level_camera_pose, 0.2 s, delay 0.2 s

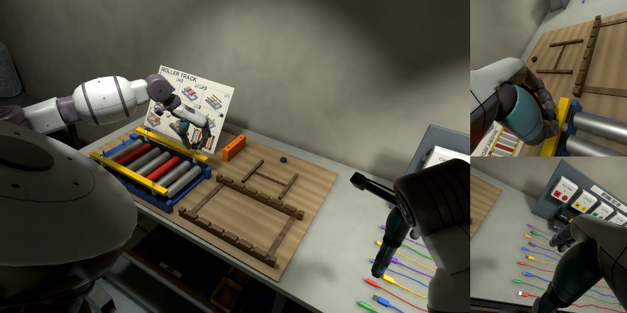R 341 475 375, 0 100 0, 72 0 70, 119, tips 21 -14 152, 30 130 154, 6 130 155. L -116 647 950, 0 100 0, -98 0 -18, 18, tips 22 -38 153, 30 -77 154, 6 -76 154. Base. Camera 795, 3 59 81, 100 -6 0
R585619344500600500572500570119t500500500i500500500m500500500 L471662488500600500402500482018t500500500i500500500m500500500 B500500500

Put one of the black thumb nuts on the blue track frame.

L471663488500600499402500483003t501478493i499515495m501508497
